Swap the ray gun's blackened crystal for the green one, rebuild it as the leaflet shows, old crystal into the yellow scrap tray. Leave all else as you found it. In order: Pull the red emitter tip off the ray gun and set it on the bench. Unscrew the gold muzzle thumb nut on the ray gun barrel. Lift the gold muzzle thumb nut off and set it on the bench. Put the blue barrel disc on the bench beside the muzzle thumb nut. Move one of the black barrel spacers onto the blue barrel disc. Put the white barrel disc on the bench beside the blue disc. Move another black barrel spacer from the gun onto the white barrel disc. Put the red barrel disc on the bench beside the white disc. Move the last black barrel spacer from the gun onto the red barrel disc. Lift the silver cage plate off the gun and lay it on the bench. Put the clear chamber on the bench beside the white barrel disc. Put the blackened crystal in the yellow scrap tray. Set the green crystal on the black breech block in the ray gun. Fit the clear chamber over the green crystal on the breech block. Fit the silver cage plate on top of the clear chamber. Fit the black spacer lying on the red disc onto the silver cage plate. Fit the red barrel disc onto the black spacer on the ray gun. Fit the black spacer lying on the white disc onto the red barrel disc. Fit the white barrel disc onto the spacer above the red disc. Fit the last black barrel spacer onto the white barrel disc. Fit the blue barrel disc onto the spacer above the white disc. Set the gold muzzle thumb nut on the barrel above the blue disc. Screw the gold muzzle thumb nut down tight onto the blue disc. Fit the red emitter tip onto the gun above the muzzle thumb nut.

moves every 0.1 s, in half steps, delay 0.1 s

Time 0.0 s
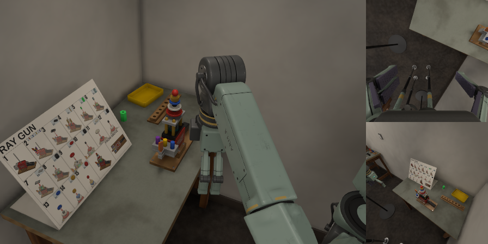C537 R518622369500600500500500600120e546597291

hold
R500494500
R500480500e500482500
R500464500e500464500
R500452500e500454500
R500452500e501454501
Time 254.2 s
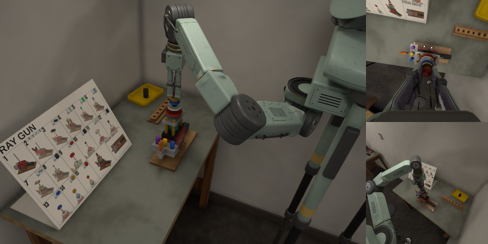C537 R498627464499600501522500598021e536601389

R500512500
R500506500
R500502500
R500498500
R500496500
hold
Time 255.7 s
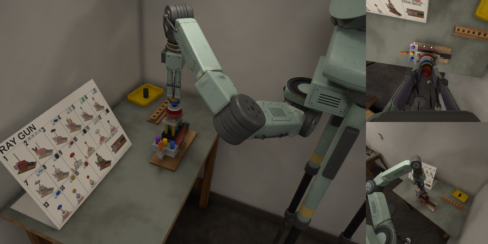C537 R498627464500600500522500598031e536600389

hold
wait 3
R500484500
R502466498500500500503
R507458491
R516462480500500500513e519480492
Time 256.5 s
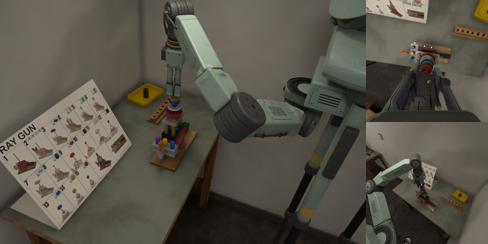C537 R498622463500600500522500598034e537598390

R532474459e551470467
R547490439500500500518e567480448
R558496428e568502437
R556500429500500498509e561516442
R543502444e554508457
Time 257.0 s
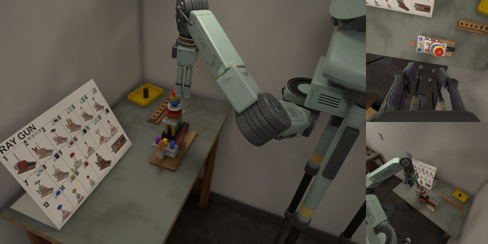C537 R509618450499600501522500598057e552596378

R529502463e542500472
R512500483
hold
R500500500
hold
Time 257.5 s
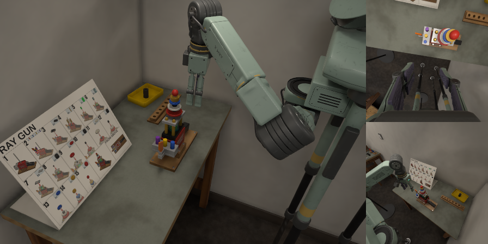C537 R514618443500600500522500598060e558596374

hold
hold
hold
hold
hold
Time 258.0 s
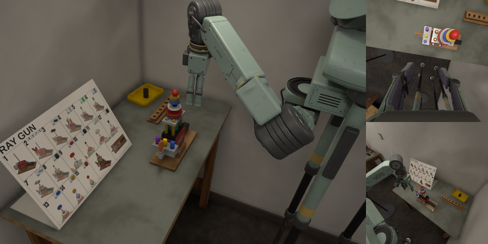C537 R514618443500600500522500598060e558596374

hold
hold
hold
hold
hold
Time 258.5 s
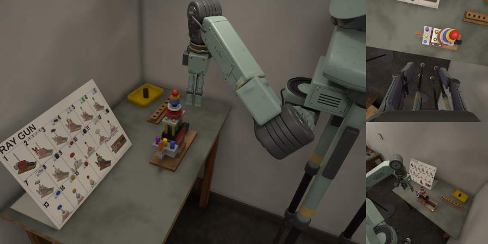C537 R514618443500600500522500598060e558596374

done
